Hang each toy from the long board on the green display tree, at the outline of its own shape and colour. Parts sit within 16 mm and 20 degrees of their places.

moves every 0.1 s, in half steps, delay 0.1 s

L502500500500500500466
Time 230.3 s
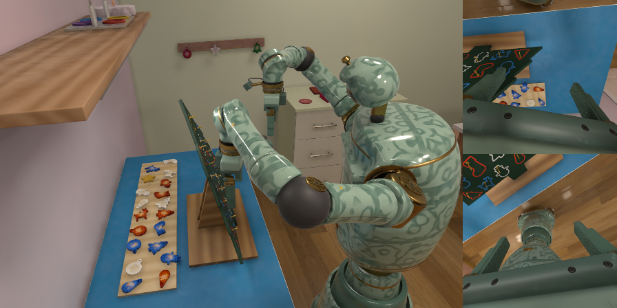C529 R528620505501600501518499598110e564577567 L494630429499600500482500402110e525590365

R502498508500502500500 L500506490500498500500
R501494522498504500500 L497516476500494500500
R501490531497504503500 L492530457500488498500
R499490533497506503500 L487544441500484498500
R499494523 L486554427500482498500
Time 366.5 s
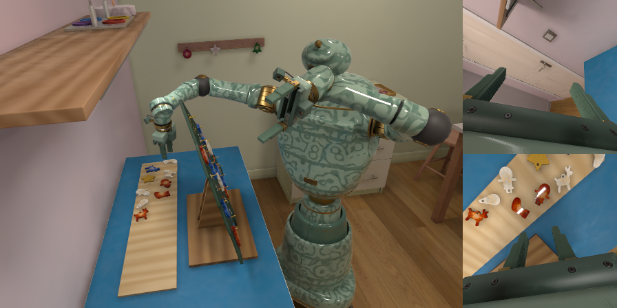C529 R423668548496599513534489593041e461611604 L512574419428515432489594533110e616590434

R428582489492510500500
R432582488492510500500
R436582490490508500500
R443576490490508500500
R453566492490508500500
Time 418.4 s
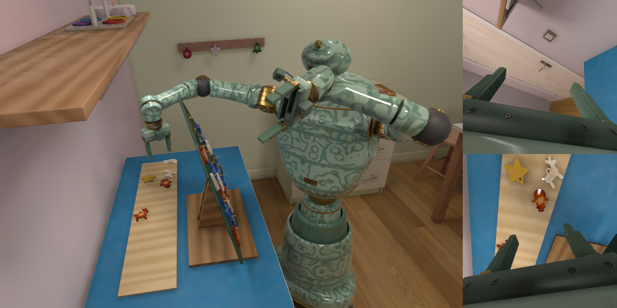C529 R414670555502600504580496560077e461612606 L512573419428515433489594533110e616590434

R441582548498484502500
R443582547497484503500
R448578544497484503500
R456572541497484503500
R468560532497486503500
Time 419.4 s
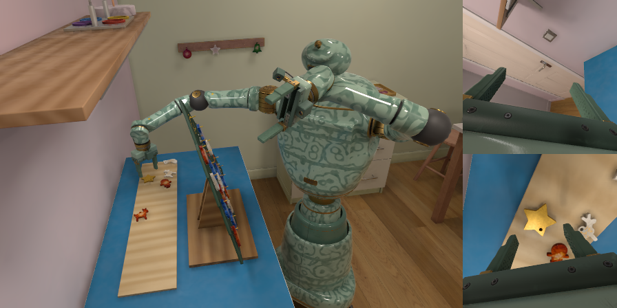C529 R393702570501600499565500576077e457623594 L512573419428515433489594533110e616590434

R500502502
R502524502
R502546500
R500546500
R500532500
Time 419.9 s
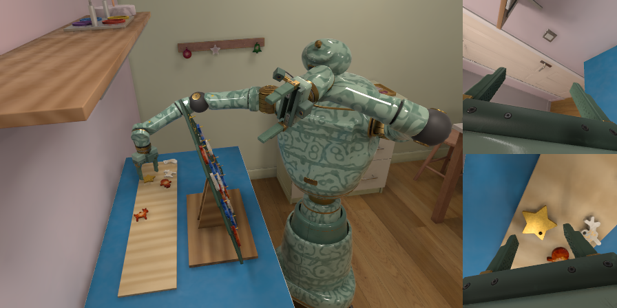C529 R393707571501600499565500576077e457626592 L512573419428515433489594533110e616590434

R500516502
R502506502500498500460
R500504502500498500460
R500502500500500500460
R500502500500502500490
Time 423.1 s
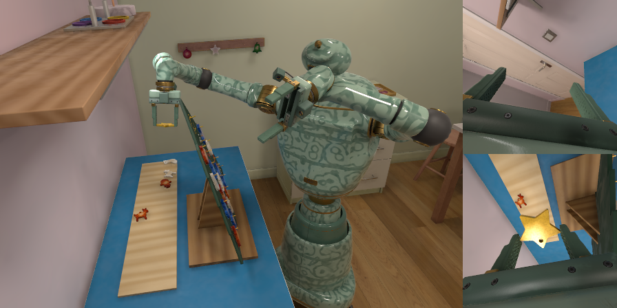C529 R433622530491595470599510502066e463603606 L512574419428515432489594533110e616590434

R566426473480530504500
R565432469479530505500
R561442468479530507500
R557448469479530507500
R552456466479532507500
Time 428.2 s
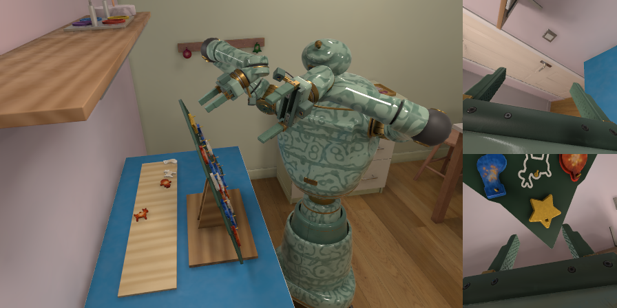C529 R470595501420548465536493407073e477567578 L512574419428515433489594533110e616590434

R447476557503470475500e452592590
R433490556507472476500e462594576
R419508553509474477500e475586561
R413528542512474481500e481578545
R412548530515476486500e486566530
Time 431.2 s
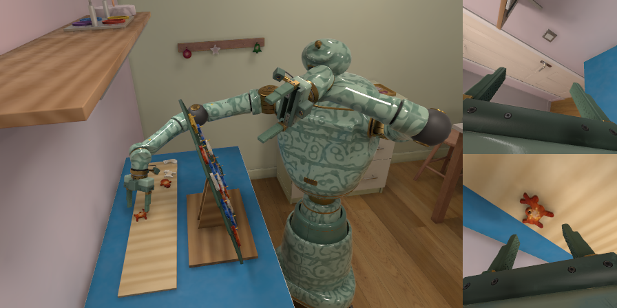C529 R398701503488594467592499461073e457630568 L512573419428515433489594533110e616590434

R500500500
R500504500
R502524500502500500500
R502546498
R502548498
R500534500
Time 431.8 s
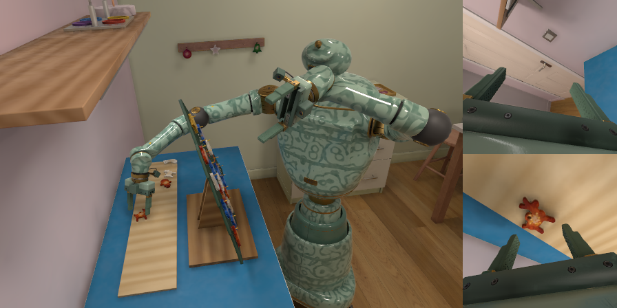C529 R398706502488594468592499461073e458633565 L512573419428515432489594533110e616590434

R500516502
R500506502500500502460
R500502500500500500460
R500502500500500500460
R502502500500500500490
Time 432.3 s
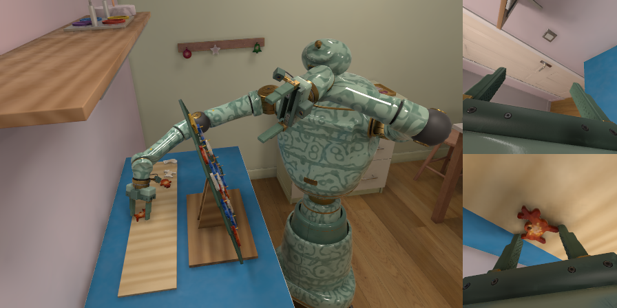C529 R398711502488594468592499461062e459637562 L512573419428515432489594533110e616590434

R502502502500500500490
R502502502500500500490
hold
hold
hold
R500486500
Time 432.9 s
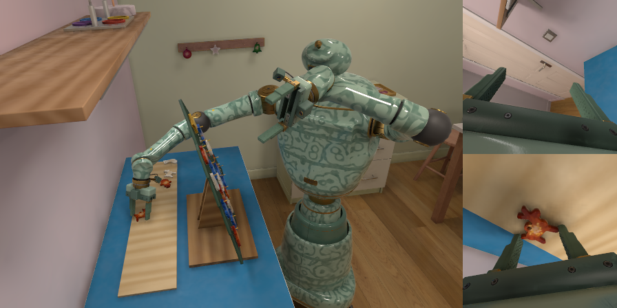C529 R398711502487594468592499461062e459636563 L512574419428515433489594533110e616590434

R502468500502498502500
R512444497506496507500
R527434494509494514500
R543444490512494518500e491440543
R549462489512494516500
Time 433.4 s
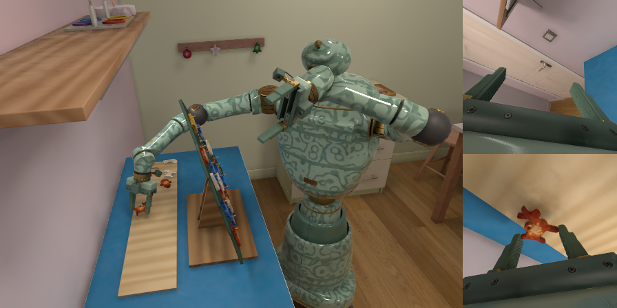C529 R401701501483594471593506463062e456628569 L512573419428515433489594533110e616590434

R545474490511496512500
R535482492508496508500
R521490495
hold
hold
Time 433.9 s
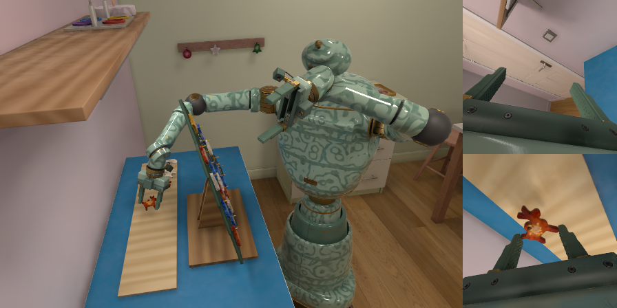C529 R411695499473594478593519468062e456620574 L512574419428515433489594533110e616590434

hold
B499499500
B494495500
R500498502 B488489500
B482482499
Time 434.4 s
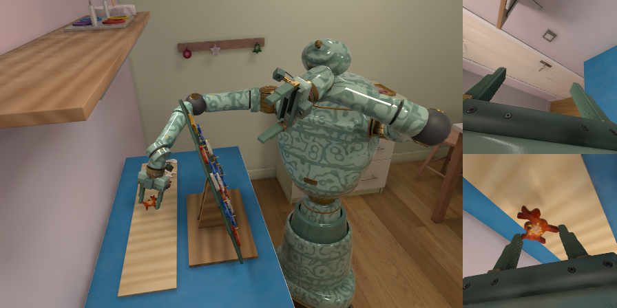C529 R411695500474594479593519468062e456620575 L512574420428515433489594533110e616590435

B477477499
B472473499
B468470499
B465467499
B464466499
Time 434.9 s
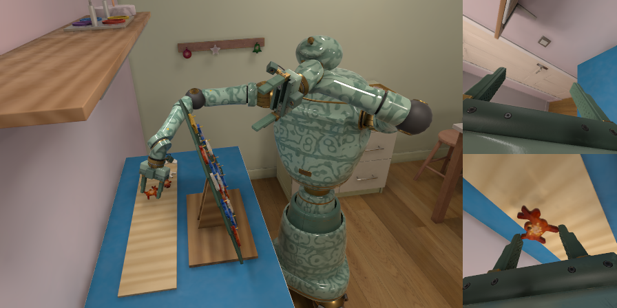C529 R409695519474594478593519468062e454620594 L510574439427515433489594533110e614590453

B464465499
B465466499
B467468500
B469471499
B473474499
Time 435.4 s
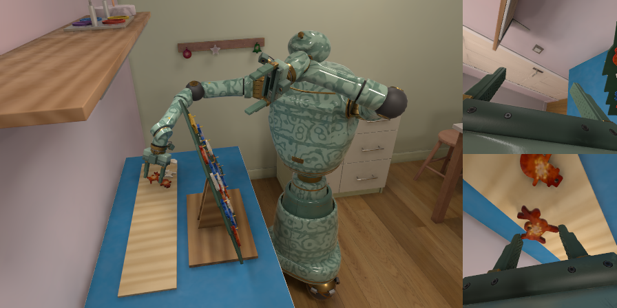C529 R405695547474594478593518468062e451620621 L506573466427515433489594533110e611590480

B478479499
B484484500
B490490500
B496496500
hold
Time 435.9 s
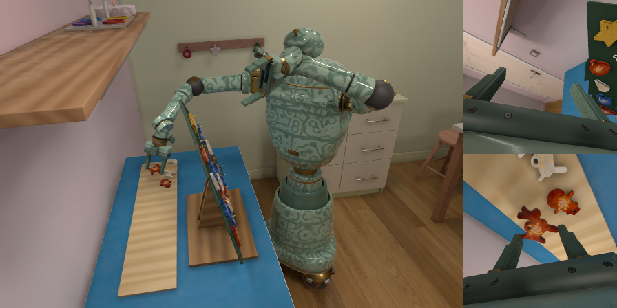C529 R404695562474594478593518467062e449620636 L504573481427515433489594533110e609590494

hold
R516492498503498503500
R534482498504496507500
R554472494507492511500
R570466491511490512500
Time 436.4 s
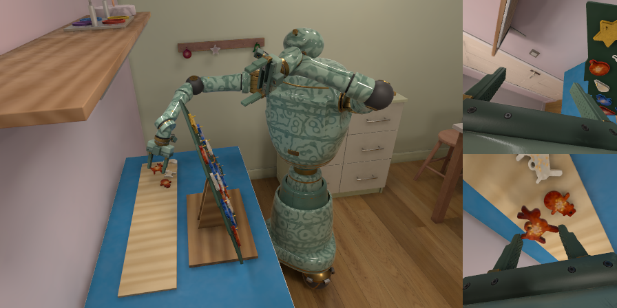C529 R407693562471594479593522469062e449619637 L504573481427515433489594533110e609590495

R581460488513488513500
R590456488514486515500
R593452494514486515500
R594450498514486515500
R593450502514484515500
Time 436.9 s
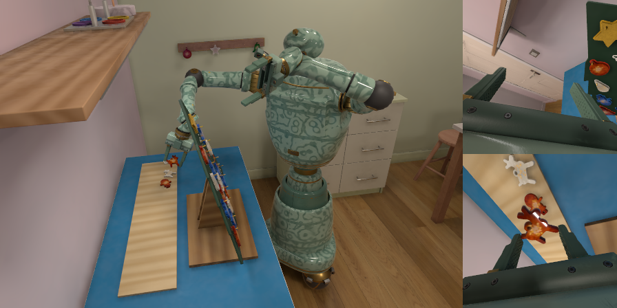C529 R429682560460591485591537483062e450610637 L504574481427515433489594533110e609590495

R593452504514482515500e512450473 Le502500500
R592450508512482516500
R592450510512482518500
R594452508513482520500
R595454504513480520500
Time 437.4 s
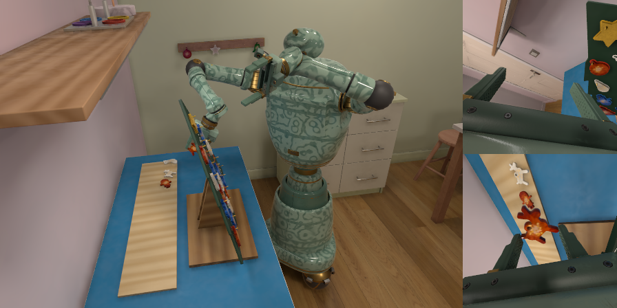C529 R453669562448585487585553502062e453597630 L504573481427515433489594533110e609590495

R592458492513478522500
R590466482511476524500
R582476472512476526500
R573484461512476526500
R561496452511476524500
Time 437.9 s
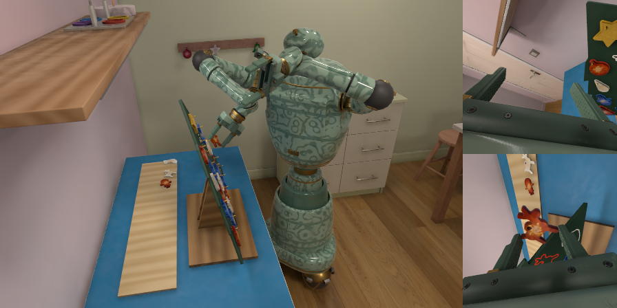C529 R477659559433573484568569525062e465583609 L504574481427515433489594533110e609590495

R551502444510474525500
R541510436510474525500
R532514431510474525500
R518518434508472525500
R505518438507472523500
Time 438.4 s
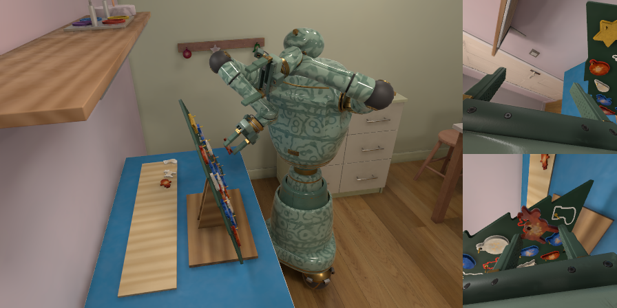C529 R489661543422557474542578546062e485581586 L504574481427515433489594533110e609590495

R491518451507476521500
R484516465504480520500
R487508480503486512500
hold
hold
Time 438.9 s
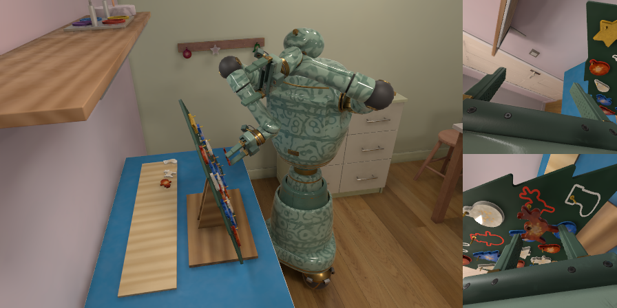C529 R488665532420545461518581556062e493585578 L504574481427515433489594533110e609590495

hold
R491504504
R479506507
R476506503
R480504500
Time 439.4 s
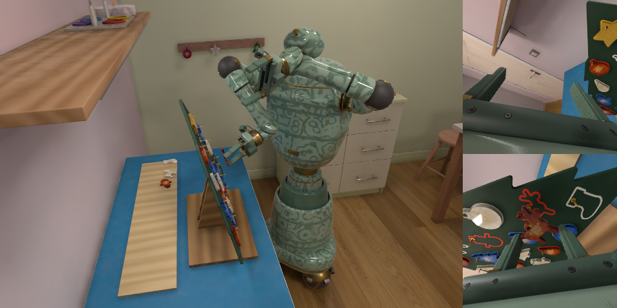C529 R486666532420545460517581556062e492585579 L504574481427515433489594533110e609590495

R484504500
R484506500
R481506498
R479504498
R485504499
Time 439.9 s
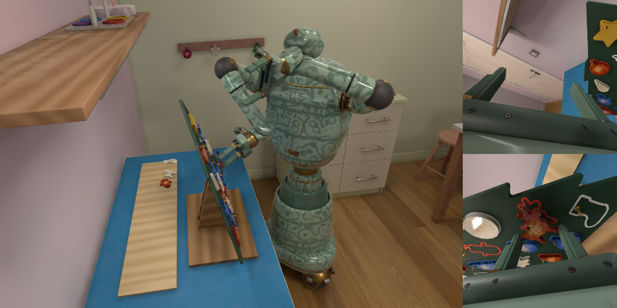C529 R480668531420545460518581556062e488586581 L504574481427515433489594533110e609590495

R492504500
hold
R498498500
hold
hold
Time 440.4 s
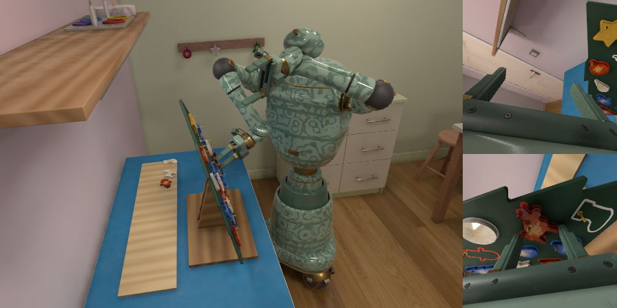C529 R478669531420545460518581556062e487587581 L504574481427515433489594533110e609590495

R502498502500500500510
R502498502500500500507
R504498501
R517494502
R536488506
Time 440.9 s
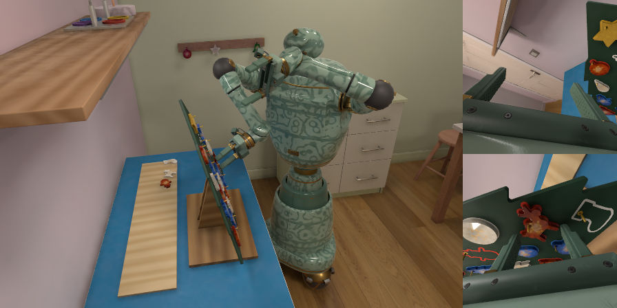C529 R478668531420545460518581556069e487587581 L504574481427515433489594533110e609590495

R553478525502504489500
R558472549503506479472
R532472571504508472500
R496478585506510470500
R464486588507510468500
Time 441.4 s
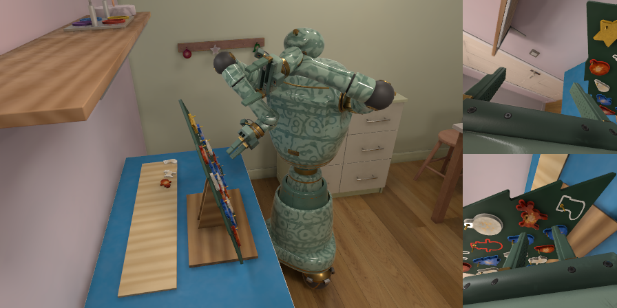C529 R489663541425556464530577557041e486581586 L505573481427515433489594533110e609590495

R444496582507510468500
R427510567507512468500
R415522550507510468500
R407532533508508470500
R407538523508508470500
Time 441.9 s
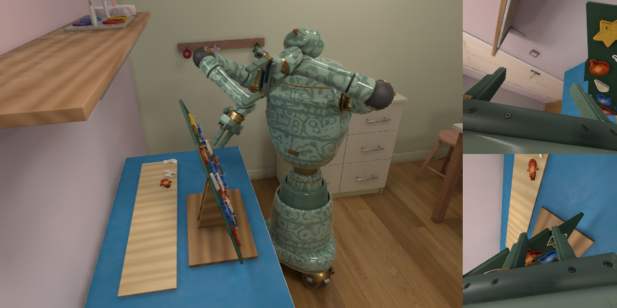C529 R474664559443578474556560557041e462583618 L504573481427515433489594533110e609590495

R409540516508508470500e459566585
R409544514508508472500e468572567
R410548510508508472500e477568544
R413552505508508472500e484558518
R416552498508508474500e490546494
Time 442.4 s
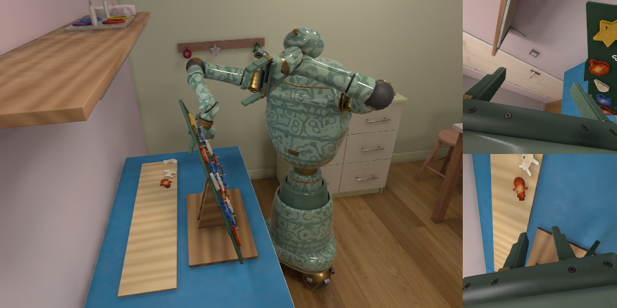C529 R449675563466593484574536556041e452600639 L504574481427515433489594533110e609590495

R416552492507508478500
R419556487507508478500
R424558482508506480500
R433556482508506482500
R445554483508506482500
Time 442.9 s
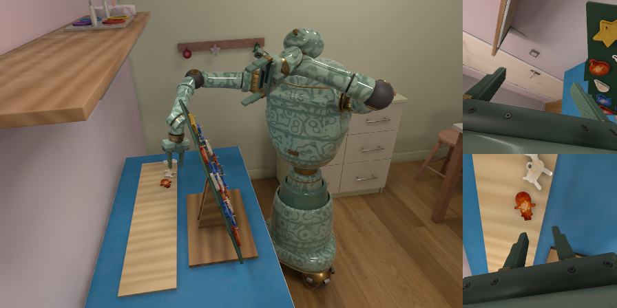C529 R427690560488599493584513552041e450612631 L504574481427515433489594533110e609590495

R464546485507506486500
R481536488506504490500
R494518493503502495500
R500506498
hold
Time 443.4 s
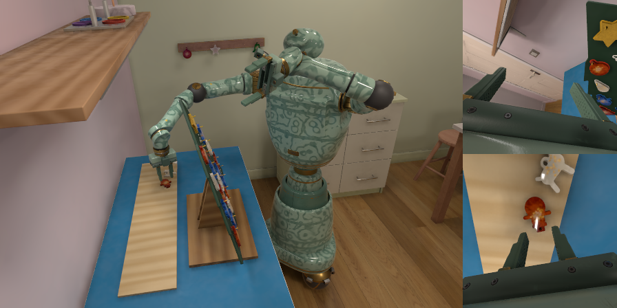C529 R417702557501600500588500548041e453622616 L504574481427515433489594533110e609590495

hold
R502524500
R504548499
R502548500
R502532500
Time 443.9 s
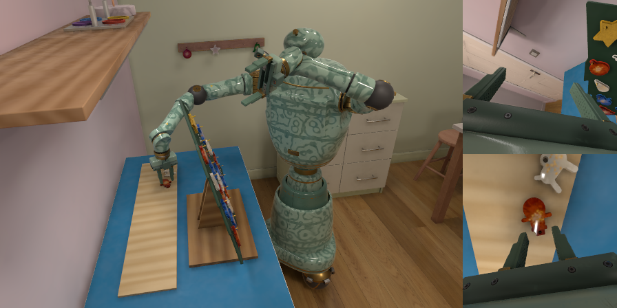C529 R418707557500600500587500548041e453625614 L504574481427515433489594533110e609590495

R502516500
R500506500500500500460
R500502500
R502502500
hold
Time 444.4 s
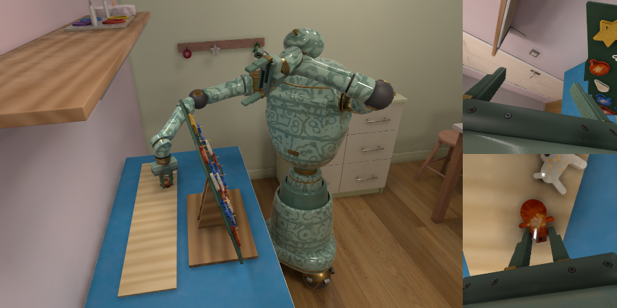C529 R417712557500600500588500548029e454629613 L504573481427515433489594533110e609590495

hold
R500502502
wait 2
R500486502
R502468502500502500500
R512440497495512503500
R523420495491524504500
R536418494489532507500
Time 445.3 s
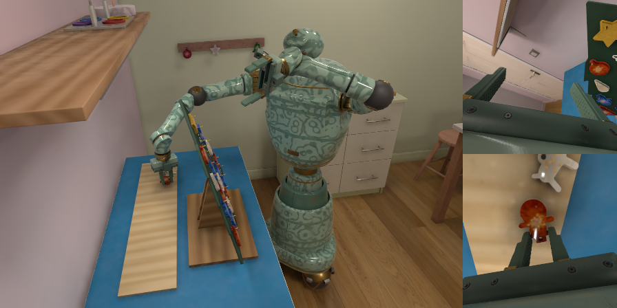C529 R418705556499600498589502545029e453624616 L504574481427515433489594533110e609590495

R547426492487534507500
R559426489485534507500
R566424492485534507500
R569420495487534507500
R571418495485534507500
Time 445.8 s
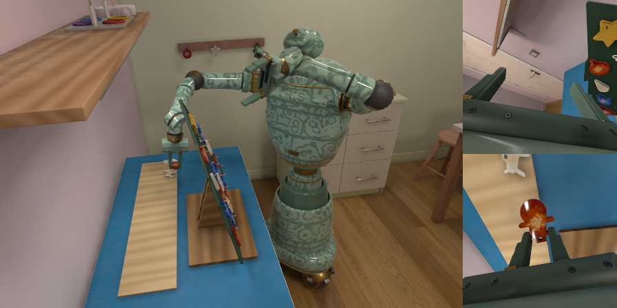C529 R432684554490599487598512515029e450610630 L504574481427515433489594533110e609590495

R571420497483534508500
R567424499483534508500
R566426500483534508500e508464510
R562430501483532508500e510460508
R561434497481532508500
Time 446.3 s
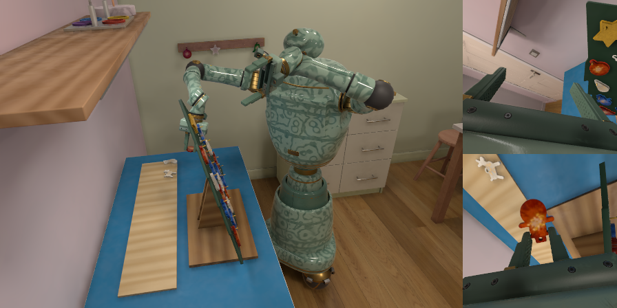C529 R450663554476595478596520481029e452601637 L504573481427515433489594533110e609590495

R558440493481532508500
R557446489482530510500
R556452484480530513500
R554458476478528513500
R551464470478528513500
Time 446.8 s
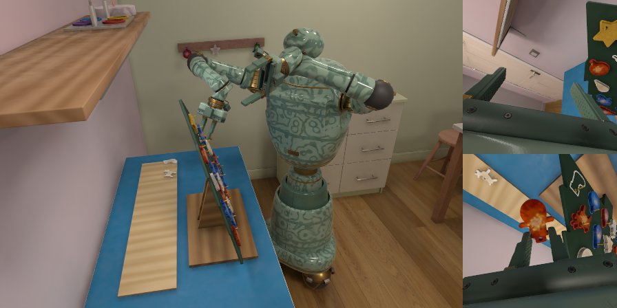C529 R466648552460587471584523451029e455591633 L504574481427515433489594533110e609590495

R548470465480528513500
R546474459481528515500
R543478452479528517500
R539480446479526517500
R534484439480524519500
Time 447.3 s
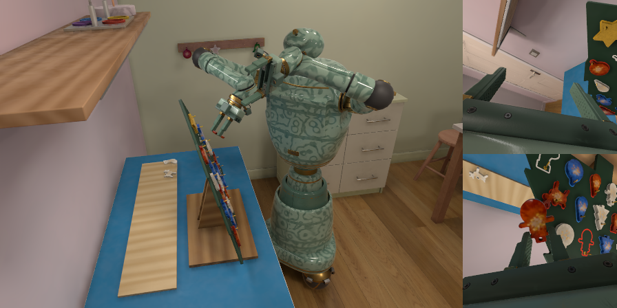C529 R478640542440574469565521427029e465582613 L504574481427515433489594533110e609590495

R528488434480524519500
R522490432480526519500
R517492431480526519500e583494422
R511494430478524521500e590496427
R505494431478522521500
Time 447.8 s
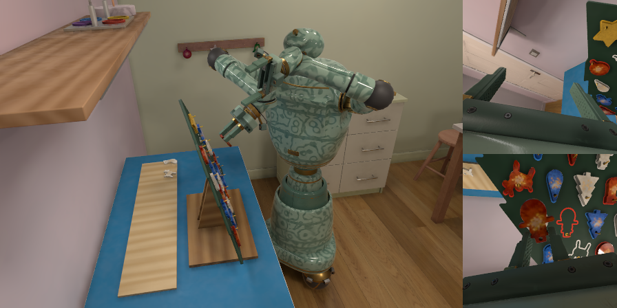C529 R485638524421556474541515410029e484578589 L504574481427515433489594533110e609590495

R498496435480522521500
R489500441480522521500
R483502452480522521500
R482502467484520518500
R488500482490510510500
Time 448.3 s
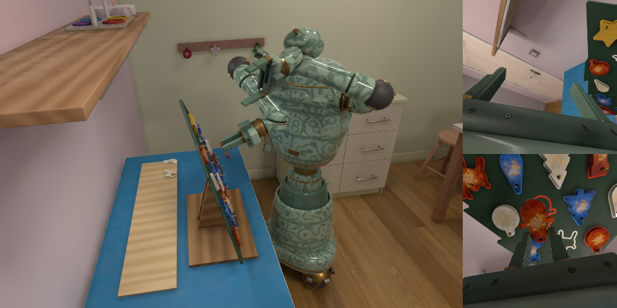C529 R484637507408535484518502402029e504586573 L504574481427515433489594533110e609589495

hold
hold
R498500502500500500500
R498500500
R492502502
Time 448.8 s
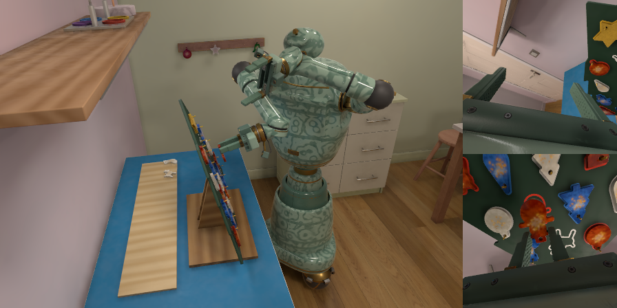C529 R482637505405529486514498401029e506589571 L504573481427515433489594533110e609589495

R484502502
R482504500
R482504500
R480504500
R479504498
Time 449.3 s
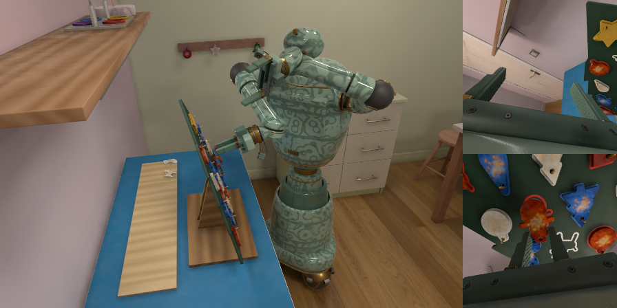C529 R478638504405530487513498401029e504590571 L504574481427515433489594533110e609589495

R477506499
R477506499
R484506500
R490502500
R496500501
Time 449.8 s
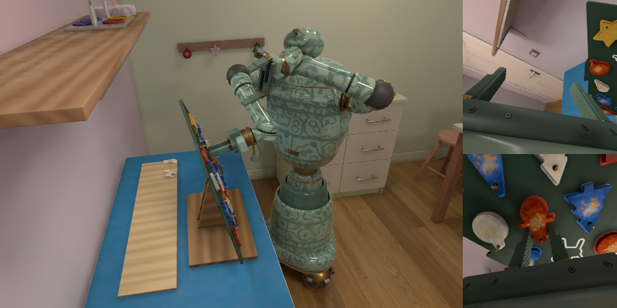C529 R472640504405529486514498401029e501592572 L504574481427515433489594533110e609589495

hold
hold
R502500502500500500510
R502500502500500500507
hold
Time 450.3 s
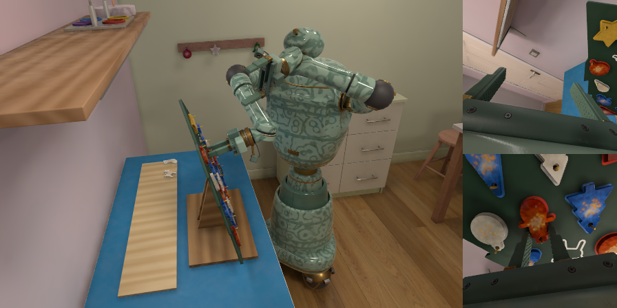C529 R472640504405530486514498401037e500592572 L504574481427515433489594533110e609589495

R500498500
R511494502
R528490504
R545486510503496497500
R558484520512490489500
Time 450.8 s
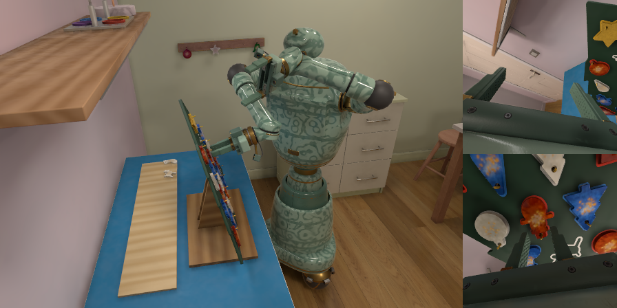C529 R476639504406530486514498401036e502591571 L504574481427515433489594533110e609589495

R554486531516482482537
R533492540520480479500
R516498546520478477500
R507500552518478478500
R504500556518476478500
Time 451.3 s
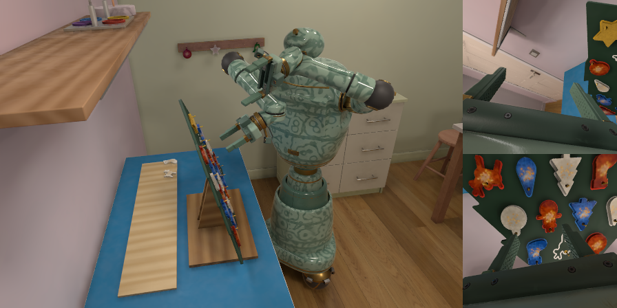C529 R486637514416548476532510406073e496581579 L504574481427515433489594533110e609589495

R501504561518476478500
R493506563518476480500
R486510565518474480500
R479514564518474480500
R473516563516474480500
